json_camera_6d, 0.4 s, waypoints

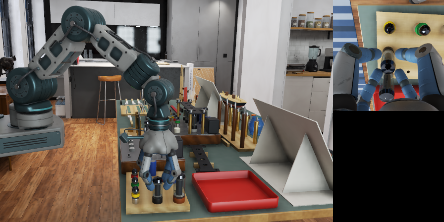R -25 203 886, -2 98 21, 58 -16 80, 43, tips 0 -31 157, 31 0 157, 0 31 157, -31 0 157. Base. Camera 470, 2 -98 -21
{"arm": {"position": [-0.025, 0.203, 0.886], "rotation": [-0.814, -0.138, 0.564, 0.580, -0.157, 0.800], "gripper": 0.043, "thumb": [0.000, -0.031, 0.157], "index": [0.031, 0.000, 0.157], "middle": [0.000, 0.031, 0.157], "ring": [-0.031, 0.000, 0.157]}, "base": [0.000, 0.000, 0.000]}

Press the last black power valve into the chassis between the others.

{"arm": {"position": [-0.025, 0.206, 0.886], "rotation": [-0.815, -0.136, 0.564, 0.580, -0.157, 0.799], "gripper": 0.035, "thumb": [0.000, -0.027, 0.157], "index": [0.027, 0.000, 0.157], "middle": [0.000, 0.027, 0.157], "ring": [-0.026, 0.000, 0.157]}, "base": [0.000, 0.000, 0.000]}
